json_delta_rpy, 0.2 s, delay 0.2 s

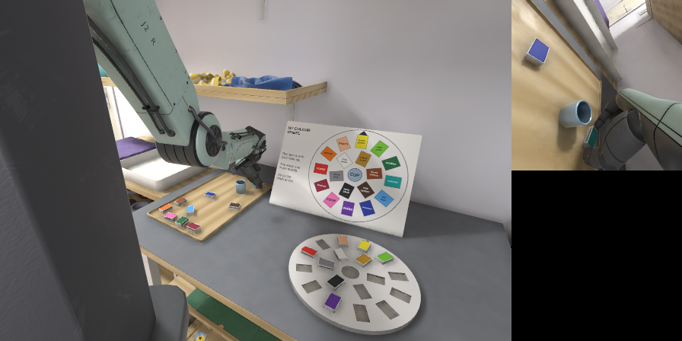R 714 -259 28, 18 -40 -90, 91 42 0, 25, tips 20 25 149, 20 87 150, 8 52 89, -13 48 79. Base. Camera -204 -163 484, 91 -10 -40, -11 -99 0

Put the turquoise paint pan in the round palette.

{"arm": {"position": {"x": 0.4, "y": -0.1, "z": -0.7}, "grip": 0.17, "thumb": {"thumb_x": 0.1, "thumb_y": -0.3, "thumb_z": -0.4}, "index": {"index_x": 0.0, "index_y": -1.5, "index_z": 0.0}}}
